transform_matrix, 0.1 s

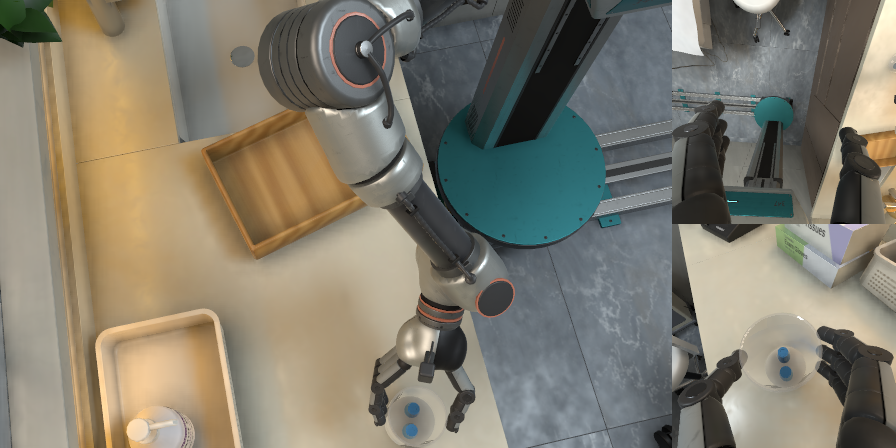R 578 -508 79, 70 -32 -64, -42 -91 -1, 80, tips 0 -53 145, 23 45 147, 0 45 147, -23 45 147. L 478 -74 371, 0 0 -100, 0 -100 0, 126, tips 0 76 145, 23 -74 147, 0 -74 147, -23 -74 147. Camera 630 -631 1105, -31 7 -95, 22 98 0
right matrix: 0.583 -0.418 0.696 0.578 -0.274 -0.908 -0.317 -0.508 0.765 -0.006 -0.644 0.079; gripper: 0.080; thumb: 0.000 -0.053 0.145; index: 0.023 0.045 0.147; middle: 0.000 0.045 0.147; ring: -0.023 0.045 0.147
left matrix: 1.000 0.001 0.000 0.478 0.001 -1.000 0.000 -0.074 0.000 0.000 -1.000 0.371; gripper: 0.126; thumb: 0.000 0.076 0.145; index: 0.023 -0.074 0.147; middle: 0.000 -0.074 0.147; ring: -0.023 -0.074 0.147

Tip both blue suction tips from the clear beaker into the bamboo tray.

right matrix: 0.583 -0.418 0.696 0.578 -0.273 -0.908 -0.317 -0.508 0.765 -0.006 -0.644 0.079; gripper: 0.071; thumb: 0.000 -0.048 0.145; index: 0.023 0.040 0.147; middle: 0.000 0.040 0.147; ring: -0.023 0.040 0.147
